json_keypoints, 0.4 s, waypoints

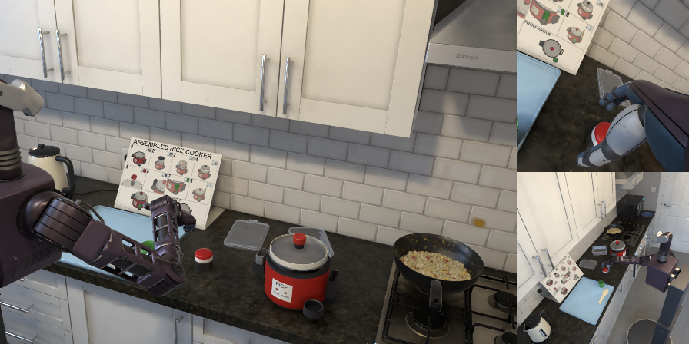R 587 -1 140, 13 20 -97, 99 -3 12, 70, tips 13 -2 105, 20 80 106, 6 81 105, -8 34 55, -18 33 50. Base. Camera -451 -1000 991, 76 52 -40, 58 -81 5
{"arm": {"points": [571.8, -24.6, 256.7, 542.4, 0.5, 134.6, 631.4, -2.2, 145.5], "thumb": [12.7, -1.8, 104.6], "index": [20.1, 80.1, 105.7], "middle": [5.6, 80.8, 105.2], "ring": [-8.1, 34.3, 54.9], "little": [-18.1, 33.0, 50.2]}, "base": [0.0, 0.0, 0.000]}

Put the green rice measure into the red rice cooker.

{"arm": {"points": [534.4, 39.1, 217.8, 507.2, 108.2, 113.4, 595.6, 93.7, 119.4], "thumb": [12.8, -1.8, 104.6], "index": [20.1, 80.3, 105.7], "middle": [5.5, 80.9, 105.2], "ring": [-8.1, 34.5, 55.3], "little": [-18.0, 32.3, 49.9]}, "base": [-0.1, -0.1, 0.000]}
